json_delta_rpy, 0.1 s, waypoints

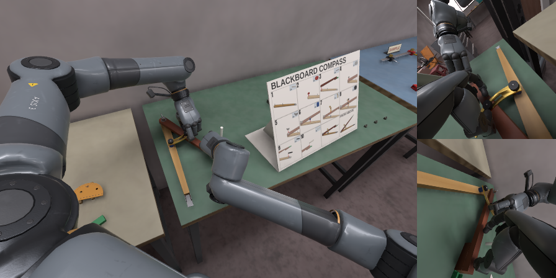R 496 171 49, 53 -13 -84, 36 93 8, 35, tips 17 11 123, 27 82 125, 6 44 75, -13 40 67. L 535 309 36, 1 1 -100, 51 86 1, 16, tips 17 -24 107, 26 -68 109, 6 -44 75, -13 -40 67. Base. Head 25 49. Camera 118 32 569, 60 28 -75, 42 -91 0

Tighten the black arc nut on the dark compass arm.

{"right": {"position": {"x": 2.5, "y": -2.5, "z": -11.7}, "rotation": {"roll": 0.3, "pitch": 0.7, "yaw": -0.4}, "thumb": {"thumb_x": 8.0, "thumb_y": 0.1, "thumb_z": 1.0}, "index": {"index_x": 0.0, "index_y": 0.6, "index_z": 0.2}, "middle": {"middle_x": 0.0, "middle_y": 0.0, "middle_z": -0.4}, "ring": {"ring_x": 0.0, "ring_y": 0.5, "ring_z": 0.0}}, "left": {"position": {"x": 4.8, "y": 3.9, "z": -1.7}, "rotation": {"roll": -0.5, "pitch": 0.3, "yaw": 50.3}, "grip": 0.17, "thumb": {"thumb_x": 0.1, "thumb_y": 0.9, "thumb_z": 0.1}, "index": {"index_x": -0.1, "index_y": -0.4, "index_z": 0.1}, "middle": {"middle_x": 0.0, "middle_y": 0.0, "middle_z": 0.2}, "ring": {"ring_x": 0.0, "ring_y": 0.0, "ring_z": 0.4}}, "head": {"pan": -0.7, "tilt": 0.0}}
